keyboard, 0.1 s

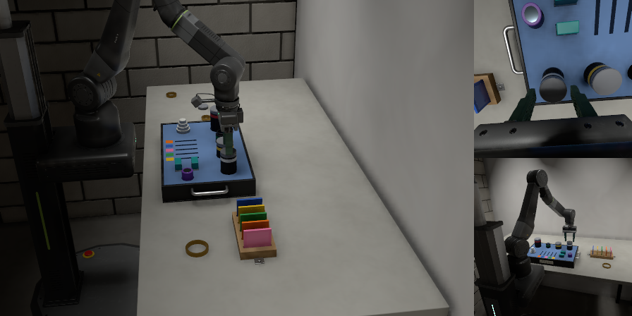R -35 763 1451, 0 100 0, -12 0 99, 56. Base. Camera 903, 0 49 87, 100 1 0

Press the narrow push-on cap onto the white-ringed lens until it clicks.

> x29
